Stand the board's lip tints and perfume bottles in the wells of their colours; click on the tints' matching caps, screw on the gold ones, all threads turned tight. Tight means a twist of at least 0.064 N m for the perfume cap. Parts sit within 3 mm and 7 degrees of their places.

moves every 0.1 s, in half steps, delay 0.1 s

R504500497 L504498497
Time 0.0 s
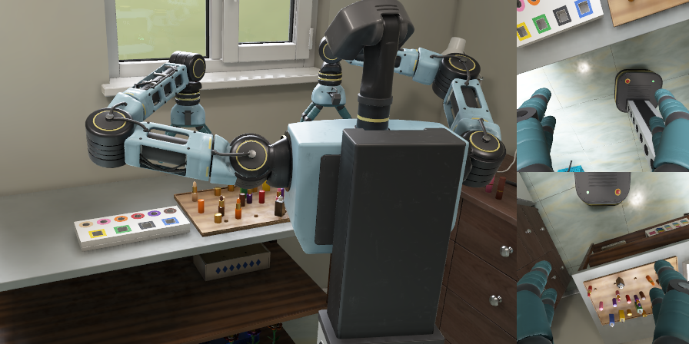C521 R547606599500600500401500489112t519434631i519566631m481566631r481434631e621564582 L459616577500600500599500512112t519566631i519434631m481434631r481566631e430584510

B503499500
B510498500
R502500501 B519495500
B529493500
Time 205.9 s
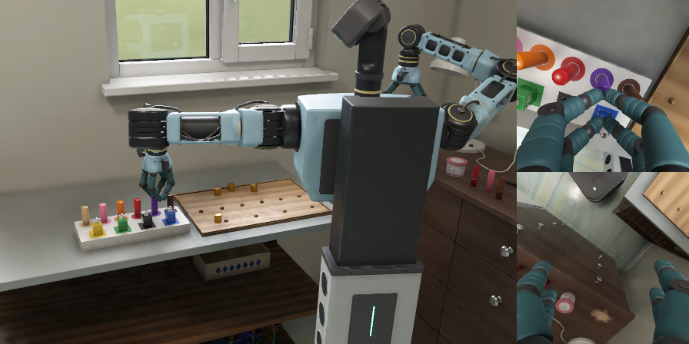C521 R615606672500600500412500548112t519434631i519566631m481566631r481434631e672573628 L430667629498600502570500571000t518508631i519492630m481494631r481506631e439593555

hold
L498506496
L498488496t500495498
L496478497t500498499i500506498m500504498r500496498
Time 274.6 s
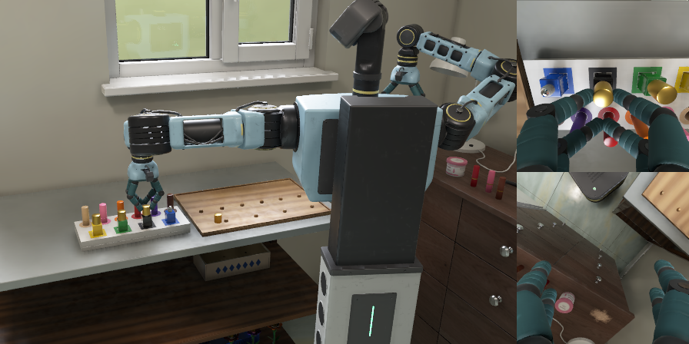C521 R614606672500600500412500548112t519434631i519566631m481566631r481434631e672574627 L423668616500600499405500470017t519517630i519484630m481494627r481506627e442593545

L526500494502658499500
L524500491500658500500
L522500485500658500500e506494489
L518500481499652498500e507496486
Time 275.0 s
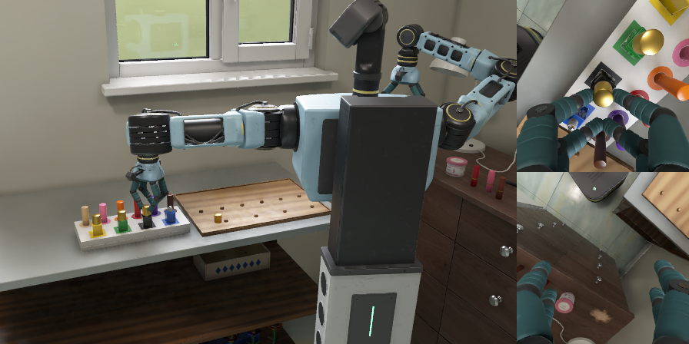C521 R614606672500600500412500548112t519434631i519566631m481566631r481434631e672574627 L427669616500600499422500563017t519517630i519484630m481494627r481506627e443593544

L512500483499618498500e506500489
L507500488500578500500
L504500494500540500500
hold
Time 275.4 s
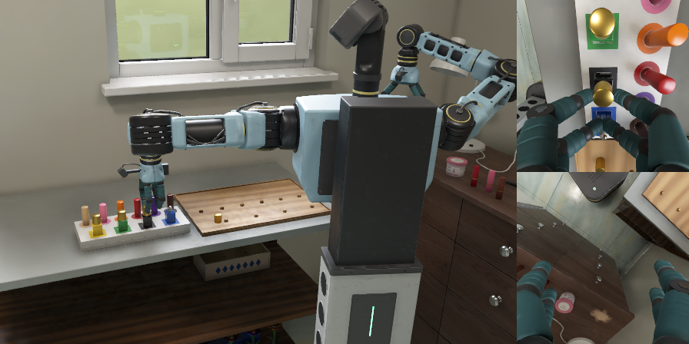C521 R614606672500600500412500548112t519434631i519566631m481566631r481434631e672574627 L428669614500600499463501593017t519517630i519484630m481494627r481506627e444592542

hold
hold
Lt500488496i500522489
hold
Lt500491497i500517492m500508496r500492496
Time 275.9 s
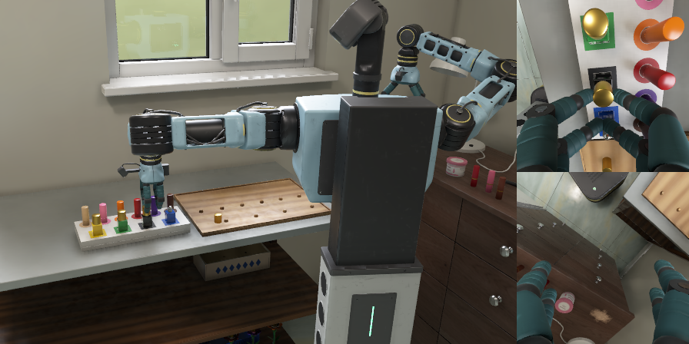C521 R614606672500600500412500548112t519434631i519566631m481566631r481434631e672574628 L428669614500600499468501595017t519517630i519484630m481494627r481506627e444592542

Lt500497499i500506498m500503499r500497499
L501502497t500501500i500498500m500499500r500501500
Lt500503500i500497500m500497500r500503500
L502500499502494499500t500505500i500495500m500495500r500505500
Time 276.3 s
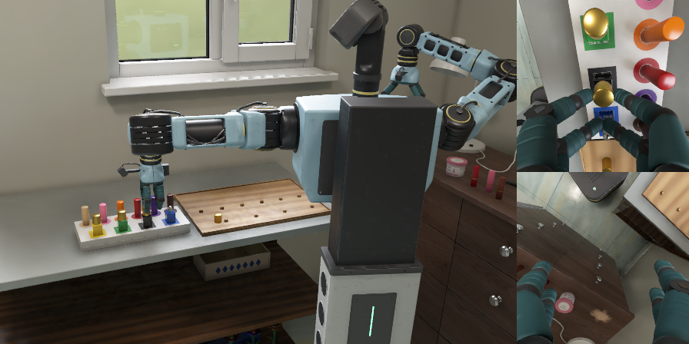C521 R614606672500600500412500548112t519434631i519566631m481566631r481434631e672574627 L428669614500600499467501595020t519518631i519482630m481493627r481507627e444592542

L498496505502454499500t500507500i500493501m500488502r500512502
L494494511500410500500t500504500i500495501m500487503r500513503
L490496516500374500500m500489503r500511503e492508515
L484498514500358500500m500493502r500507502
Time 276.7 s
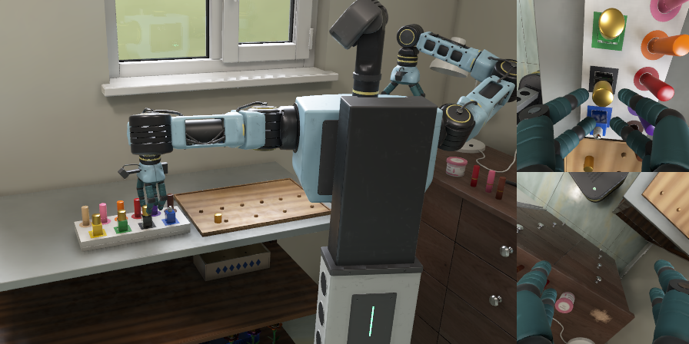C521 R614606672500600500412500548112t519434631i519566631m481566631r481434631e672574627 L428669615500600499442501581032t519524631i519476631m481482629r481518629e443592543

L481498511501352502500m500496501r500504501
L478498506499350503500
L478498501499350503500m500498500
L479498497500350500500e497508504
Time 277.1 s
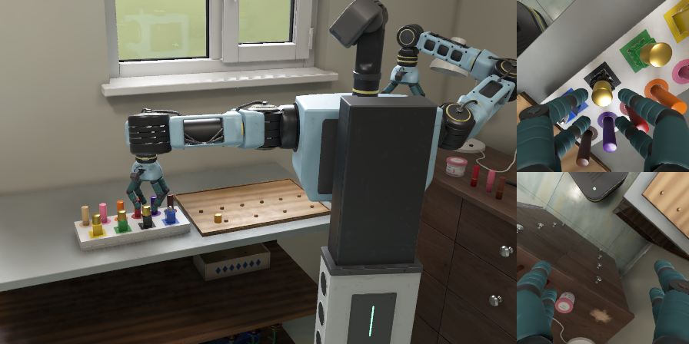C521 R614606672500600500412500548112t519434631i519566631m481566631r481434631e672574627 L425669617500600499401500513032t519524631i519476631m481477631r481523631e442593545

L480498494501350502500r500501500
L482498489501350502500
L483498483501350502500
L486498480500348500500
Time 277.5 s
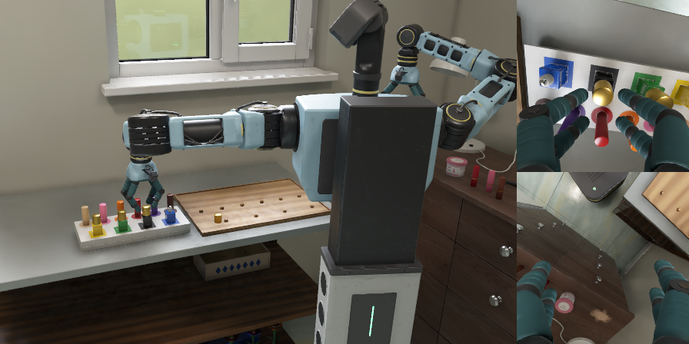C521 R614606672500600500412500548112t519434631i519566631m481566631r481434631e672574627 L421668616500600499423500436032t519524631i519476631m481476631r481524631e442594545

L491498476500348500500e506504484
L496498473500348500500
L501500473500350500500
L506498475501350502500
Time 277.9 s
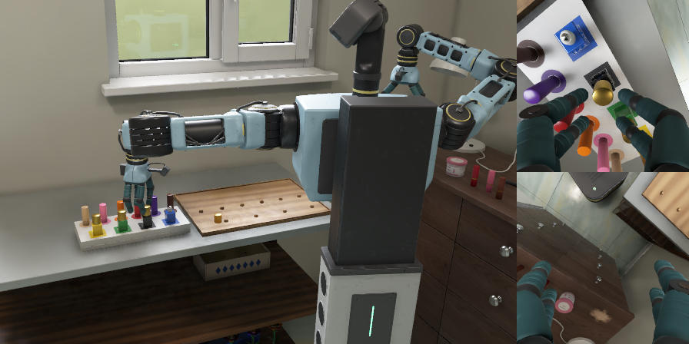C521 R614606672500600500412500548112t519434631i519566631m481566631r481434631e672574627 L419668612500600500507500400032t519524631i519476631m481476631r481524631e444593542

L511498477498350501500e509500481
L515498480498350501500
L518498483500350500500
L522500485501350502500
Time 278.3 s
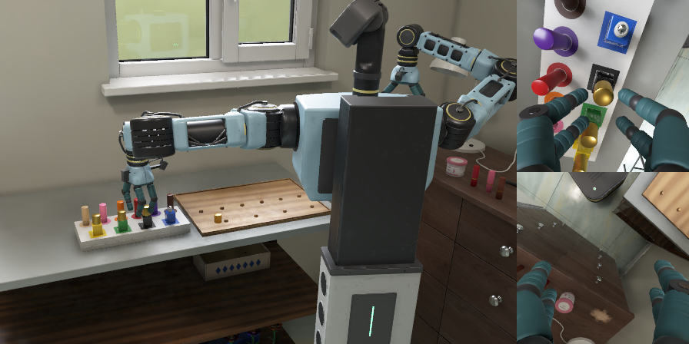C521 R614606672500600500412500548112t519434631i519566631m481566631r481434631e672573627 L421668609500600499572499430032t519524631i519476631m481476631r481524631e445593540

L524498489501348502500e507500488
L526498494500348500500e505506491
L526498499500348500500e503506496
L525498506500350500500e499504503
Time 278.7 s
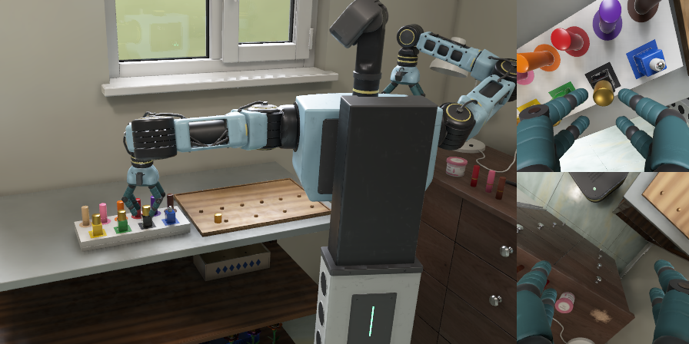C521 R614606672500600500412500548112t519434631i519566631m481566631r481434631e672574627 L424668607500600500600500507032t519524631i519476631m481476631r481524631e446593537

L522500510498350501500e495504509
L519498513500350500500e494504511
L517500517501348502500e493504510
L513498518501356502500t500495500i500506500m500505500r500495500e492508515
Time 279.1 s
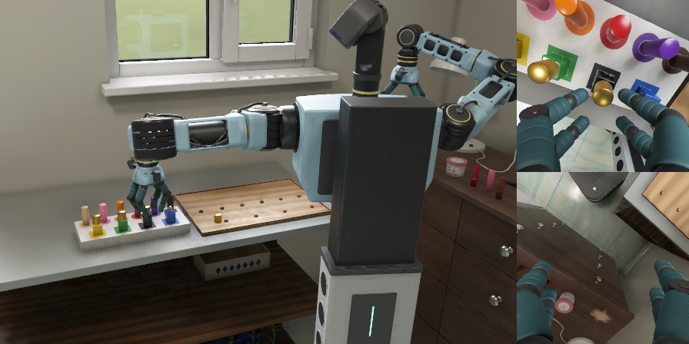C521 R614606672500600500412500548112t519434631i519566631m481566631r481434631e672574627 L428668610500600499554500584032t519524631i519476631m481476631r481524631e446594538

L509500514501396502500t500489500i500512500m500511500r500489500e494506511
L503500507500440500500t500489500i500512500m500511500r500489500e495504509
Lt500498500i500505499m500504499r500496499e497500508
Lt500491495i500518491m500515493r500485493
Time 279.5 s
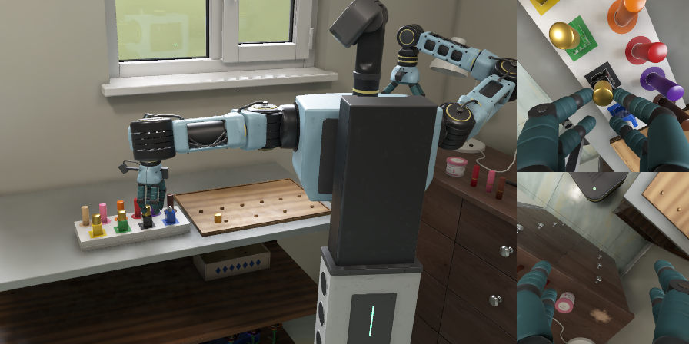C521 R614606672500600500412500548112t519434631i519566631m481566631r481434631e672574627 L429668612500600500512500599019t519517631i519482632m481485631r481515631e445594539

L502502499t500481490i500531482m500526485r500474485
Lt500476488i500535478m500530481r500470481
Lm500522485r500478485
L502498499t500475488i500536478m500523485r500477485
L501498497500508500500
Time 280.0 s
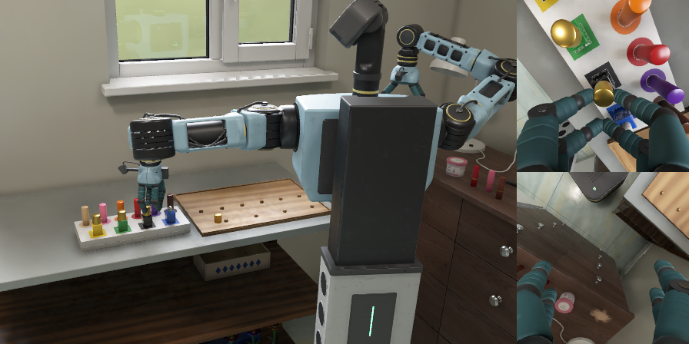C521 R614606672500600500412500548112t519434631i519566631m481566631r481434631e672574627 L429669612500600499510501600016t519517630i519485630m481495626r481505626e445594540

L500500491500550500500
L497500484500596500500
L492502479500632500500e507500486
L488502479502648499500
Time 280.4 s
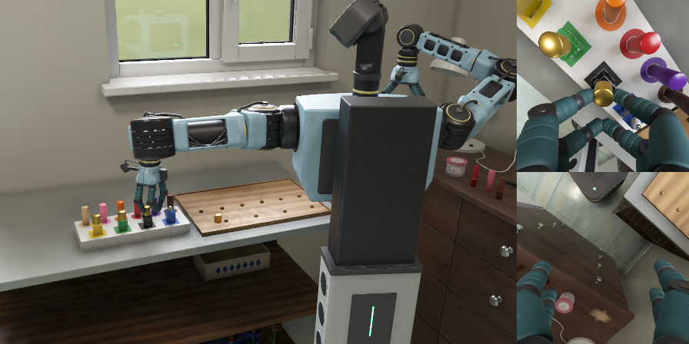C521 R614606672500600500412500548112t519434631i519566631m481566631r481434631e672574627 L428669610500600499540501592016t519516630i519484630m481495626r481505626e445593539

L483502482502656499500
L478502486500658500500
L476502491500660500500e499496503
L476500496499660498500e496502506
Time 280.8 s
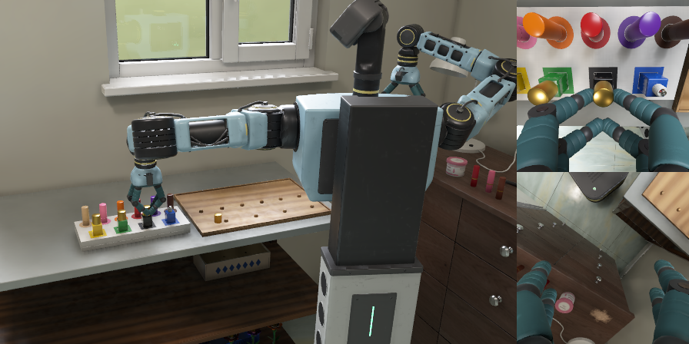C521 R614606672500600500412500548112t519434631i519566631m481566631r481434631e672574627 L425669608500600500595500530016t519516630i519484630m481495626r481505626e446593537

L477500502499658498500e493506510
L477502507499658498500e492506515
L479502512500658500500
L483502517500660500500
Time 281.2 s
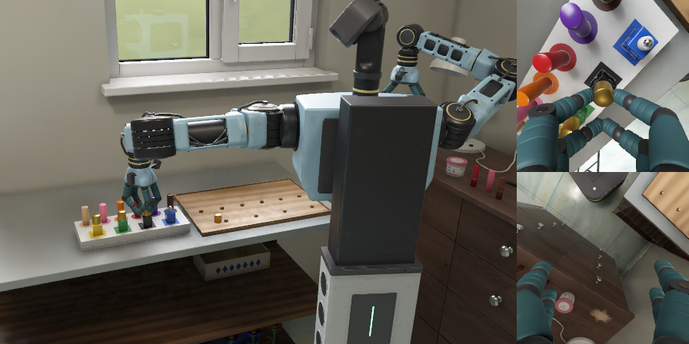C521 R614606672500600500412500548112t519434631i519566631m481566631r481434631e672573627 L421669608500600499578499437016t519516630i519485630m481495626r481505626e445593539

L488500521500660500500
L493500523500660500500e489504523
L498500523500658500500e490504522
L504500522500658500500e491504519
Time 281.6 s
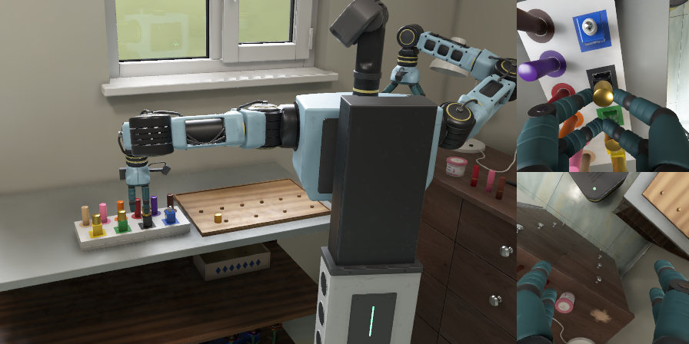C521 R614606672500600500412500548112t519434631i519566631m481566631r481434631e672573627 L419669612500600499512499401016t519516630i519485630m481495626r481505626e444593542

L510500522500658500500e491504519
L514502520499660498500e492502517
L519502518499660498500e494504511
L521500512501660497500
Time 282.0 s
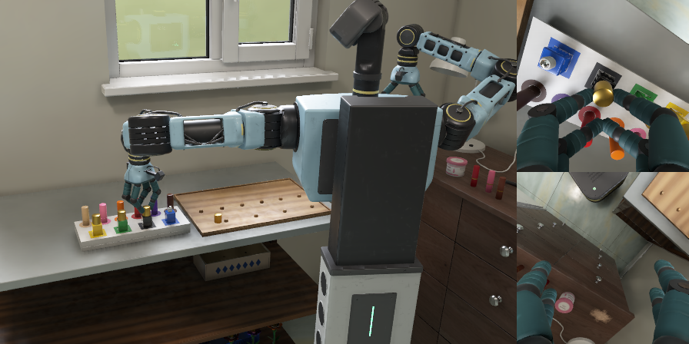C521 R614606672500600500412500548112t519434631i519566631m481566631r481434631e672574627 L421670615500600499431499428016t519516630i519484630m481495626r481505626e442594545

L526500508502658499500
L525500502502658499500
L527500496502658499500
L524500491500658500500e504498489
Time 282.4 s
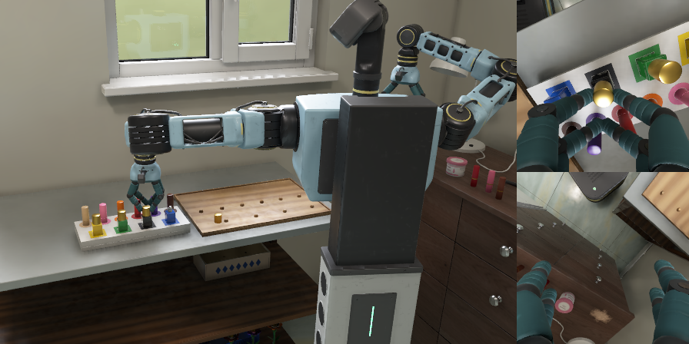C521 R614606672500600500412500548112t519434631i519566631m481566631r481434631e672574627 L424670617500600499400500507016t519516630i519484630m481495626r481505626e442593546

L525500486500658500500e506500489
L518500483499654498500e507502481
L514500482499626498500e507498486
L509500487501592497500
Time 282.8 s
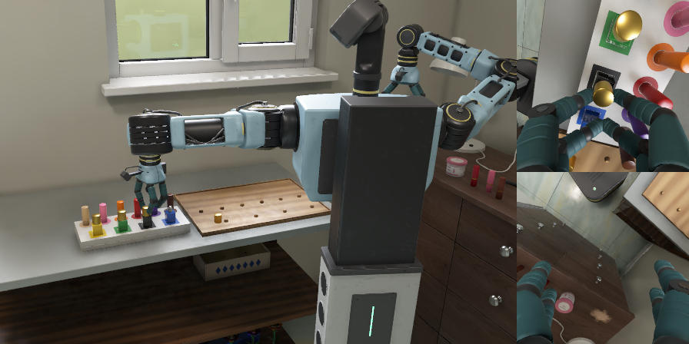C521 R614606672500600500412500548112t519434631i519566631m481566631r481434631e672574627 L428670615500600499440500580016t519516630i519484630m481495626r481505626e443593544

L507500490502554499500
hold
L501500497500510500500
hold
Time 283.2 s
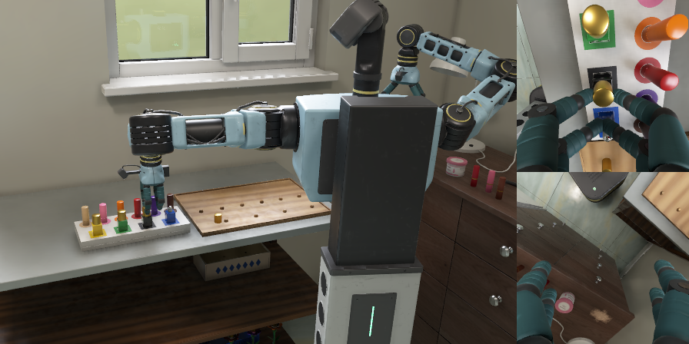C521 R614606672500600500412500548112t519434631i519566631m481566631r481434631e672574627 L429670614500600500468500595016t519516630i519484630m481495626r481505626e444592542

hold
hold
L501502497t500482492i500529484m500518489r500482489
Lt500494498i500510496m500506497r500494497
Lt500501500i500499500m500499500r500501500
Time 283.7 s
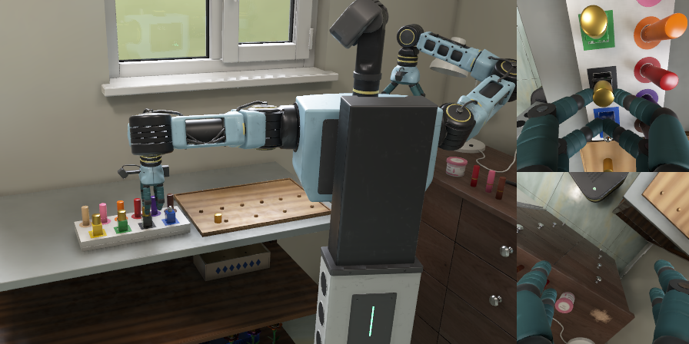C521 R614606672500600500412500548112t519434631i519566631m481566631r481434631e672574627 L429670614500600499469501595016t519516630i519484630m481495626r481505626e444592542

L500500500500492500500t500503500i500497500m500497500r500503500
L496496506500452500500t500505500i500496500m500495500r500505500
L493494512500406500500t500507500i500494500m500489502r500511502
L487494515500370500500t500505501m500487503r500513503e493508512
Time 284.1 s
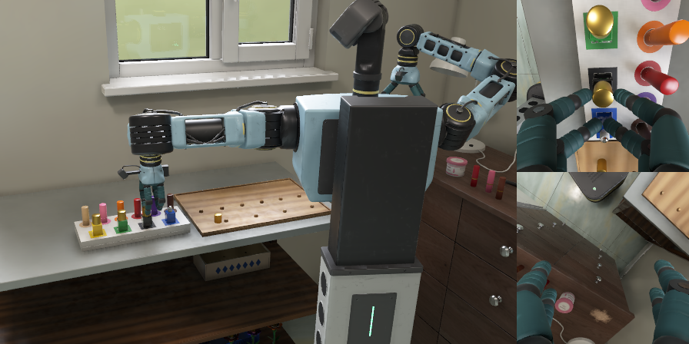C521 R614606672500600500412500548112t519434631i519566631m481566631r481434631e672574627 L428670614500600499456501590024t519521630i519480631m481491627r481509627e443592542

L484494514501354502500t500502501m500489503r500512503
L481496511501348502500m500492503r500508503
L478498506499346503500
L477498502500344500500m500497501
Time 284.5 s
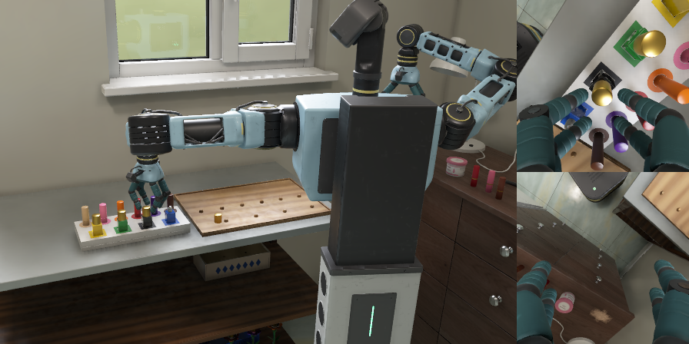C521 R614606672500600500412500548112t519434631i519566631m481566631r481434631e672573627 L425669616500600500405500532032t519524631i519476631m481478630r481522630e442593545

L479498497500352500500t500495500i500505500m500505500r500495500e498502505
L485500496500392500500t500489500i500511500m500511500r500488500e498508501
Lt500489500i500511500r500489500e500508500
L498500496t500497499i500505499m500505499r500495499
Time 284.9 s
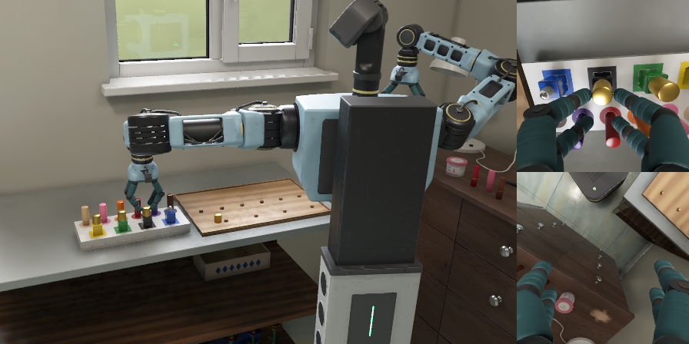C521 R614606672500600500412500548112t519434631i519566631m481566631r481434631e672574627 L422669616500600500408500460020t519517631i519481631m481483631r481516631e442593546

Lt500490495i500518492m500516493r500484492
Lt500480489i500532482m500527483r500473483
L502500499t500476487i500536478m500529480r500470480
Lm500523484r500477484
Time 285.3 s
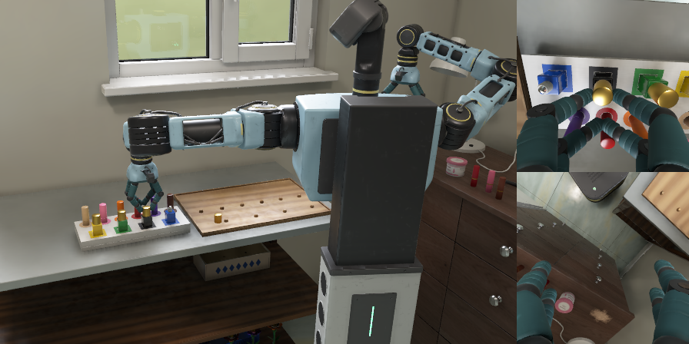C521 R614606672500600500412500548112t519434631i519566631m481566631r481434631e672573627 L422669616501600499411500455016t519516630i519483631m481495627r481505626e442594546

Lt500476488i500537477m500524484r500476484
L504498498501506502500
L506500499500534500500
L512500501500566500500
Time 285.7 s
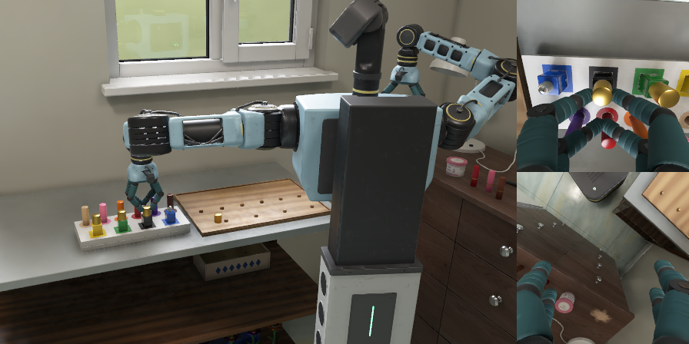C521 R614606672500600500412500548112t519434631i519566631m481566631r481434631e672573627 L422669616500600500409500459016t519515630i519483631m481495627r481505626e442594545

L513502500500580500500
L513502500500578500500
L513502499500564500500
L510502498500552500500
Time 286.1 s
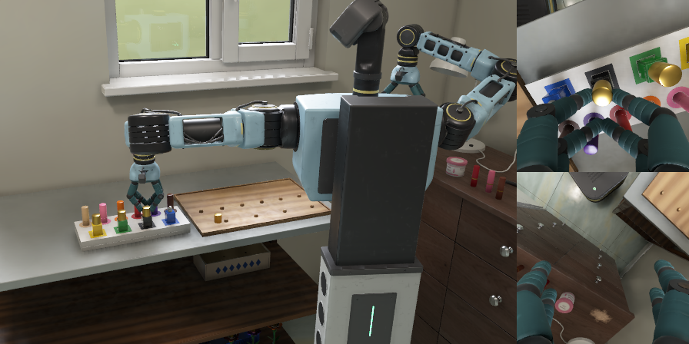C521 R614606672500600500412500548112t519434631i519566631m481566631r481434631e672573627 L424670617500600499400500496016t519515630i519483631m481495627r481505626e442593546

L508502498500544500500
L507502497500540500500
L507502497500540500500
L507500497502540499500
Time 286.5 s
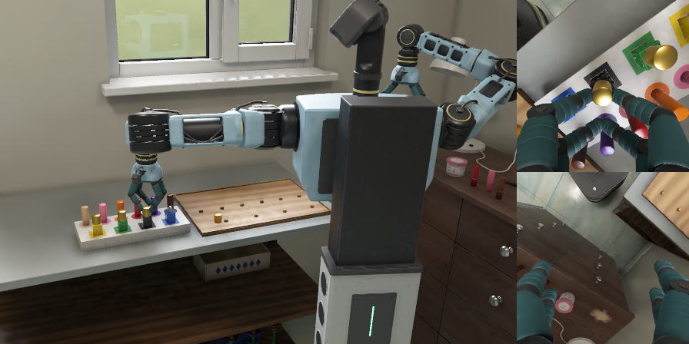C521 R614606672500600500412500548112t519434631i519566631m481566631r481434631e672573627 L425670617500600499402500521016t519515630i519483631m481495627r481505626e442593546

L507500497502540499500e501506497
L506500495502538499500
L506502495501538502500
L506502495501540502500
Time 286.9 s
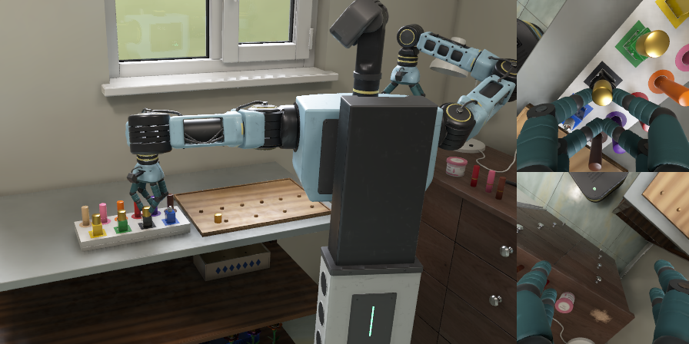C521 R614606672500600500412500548112t519434631i519566631m481566631r481434631e672574627 L426670616500600499409501542016t519515630i519483631m481495627r481505626e442593545

L506502495500540500500
L506502493500538500500
L504500494500532500500
L504500494502524499500
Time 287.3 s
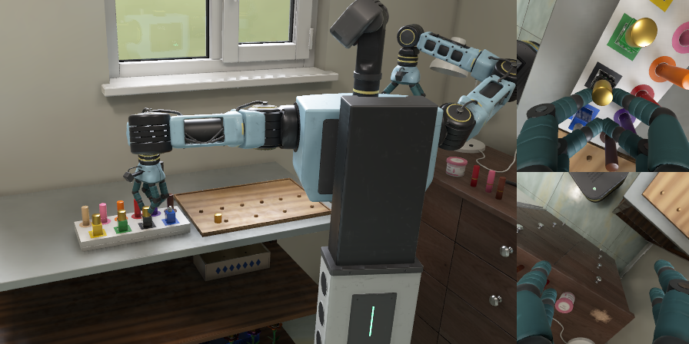C521 R614606672500600500412500548112t519434631i519566631m481566631r481434631e672574627 L427670616500600499420500560016t519515630i519483631m481495627r481505626e442593545

L502500495502518499500
L499500498500496500500
hold
hold
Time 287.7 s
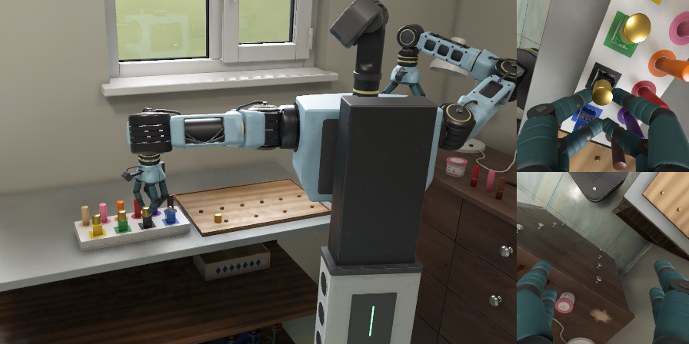C521 R614606672500600500412500548112t519434631i519566631m481566631r481434631e672574627 L427670616500600499424501565016t520515630i519483631m481495627r481505626e443593544

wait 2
Lt499483493i501528485m500518489r500482489
L501502497t500495498i500509497m500505497r500495497
L501500497t500501500i500499500m500499500r500501500
Lt500503500i500497500m500497500r500503500
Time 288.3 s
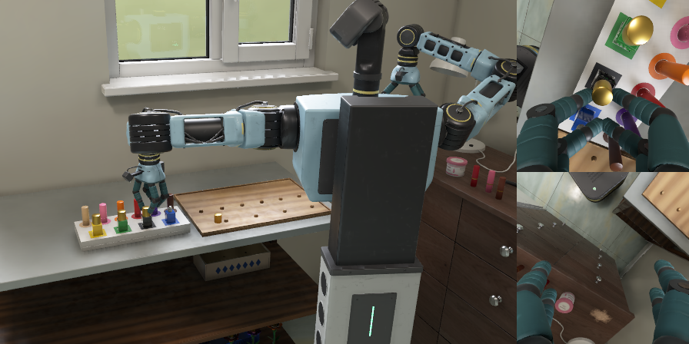C521 R614606672500600500412500548112t519434631i519566631m481566631r481434631e672574627 L427670616500600499422501563017t520516630i519483631m481494627r481506627e442592545

L501496497t500505500i500495500m500494501r500506501
L503488501500498500500t499507500i500493500m500488502r500512502
L515466508500476500500t499506501i500496500m500487503r500513503
L526444517501448502500t499504501i500496500m500487503r500513503
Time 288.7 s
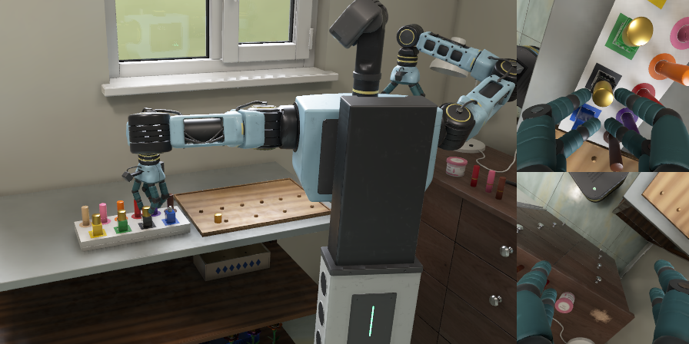C521 R614606672500600500412500548112t519434631i519566631m481566631r481434631e672574627 L427669616500600499422501563027t520521630i519478631m481488628r481511628e443592544

L537444522501414502500m500491502r500509502
L543456526501386502500t500501500r500506501e494508511
L543472526500368500500t500501500
L540482523500360500500
